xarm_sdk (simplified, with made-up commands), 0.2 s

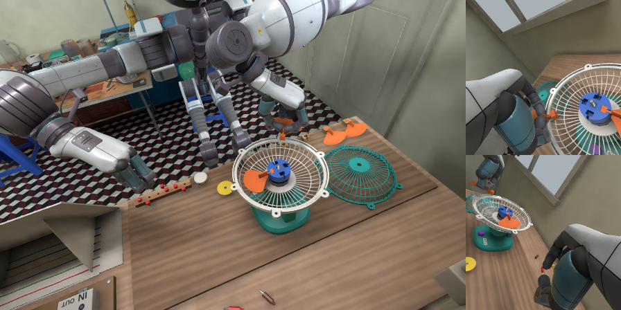R 776 -321 1060, 12 12 -98, 71 69 17, 4, tips 25 41 133, 27 76 135, 9 54 93. L 737 58 1032, -1 5 -100, -54 -84 -4, 0, tips 24 -48 132, 29 -67 135, 9 -55 79. Base. Camera 1143 -180 1454, -67 14 -73, 35 93 -13
right.set_servo_cartesian([776.3, -320.9, 1060.5, 170.1, -0.2, 134.3])
right.set_gripper_position(27)
right.move_thumb(24.5, 40.8, 133.1)
right.move_index(26.6, 75.8, 135.1)
right.move_middle(8.6, 54.1, 92.9)
left.set_servo_cartesian([737.2, 57.6, 1031.7, -177.7, 1.8, -32.4])
left.set_gripper_position(0)
left.move_thumb(24.3, -48.3, 132.5)
left.move_index(28.8, -67.2, 134.9)
left.move_middle(8.9, -54.9, 79.0)
base.move(0.0, 0.0, 0.0)

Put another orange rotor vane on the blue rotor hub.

right.set_servo_cartesian([776.0, -320.7, 1060.6, 170.0, -0.2, 134.3])
right.set_gripper_position(28)
right.move_thumb(24.5, 40.5, 133.0)
right.move_index(26.6, 75.7, 135.1)
right.move_middle(8.6, 54.1, 93.2)
left.set_servo_cartesian([752.8, 30.1, 1032.7, -177.3, 1.9, -15.4])
left.set_gripper_position(3)
left.move_thumb(25.4, -55.6, 129.2)
left.move_index(29.7, -58.9, 130.1)
left.move_middle(8.9, -54.9, 78.9)
base.move(0.0, 0.1, 0.0)
